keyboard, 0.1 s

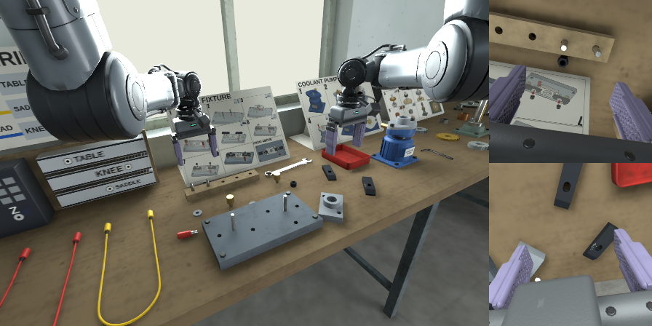R 278 288 631, 0 100 0, 91 0 42, 94. L -166 288 628, -1 100 3, -91 0 -42, 94. Base. Camera 414, -3 46 89, 100 7 0

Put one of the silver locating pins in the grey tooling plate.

L> d1 f1 s1 l1
